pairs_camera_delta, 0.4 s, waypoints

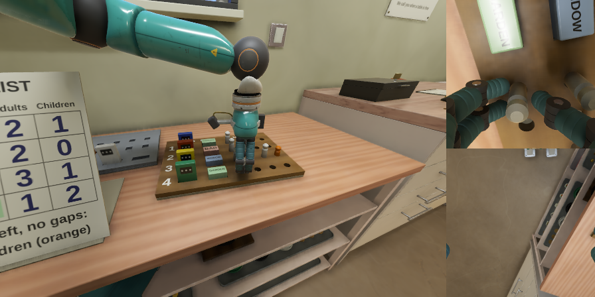R 284 -160 -189, 0 86 51, -70 -36 62, 126, tips 0 -75 146, 12 74 147, -12 74 147. L 51 40 393, 1 86 50, 4 -50 86, 19, tips 0 19 145, 12 -18 146, -12 -18 147. Base. Head 46 30. Camera 1060, 0 -86 -51

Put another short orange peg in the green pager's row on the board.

R: position x=-1 y=+0 z=+0 rotation rx=+0.1 ry=+0.0 rz=+0.1 | L: position x=+0 y=-30 z=-16 rotation rx=-0.2 ry=-0.7 rz=+0.0 grip=+2 thumb thumb_x=+0 thumb_y=+1 thumb_z=+0 index index_x=+0 index_y=-1 index_z=+0 middle middle_x=+0 middle_y=-1 middle_z=+0 | base forward=+0 left=+0 turn_left=+0.0
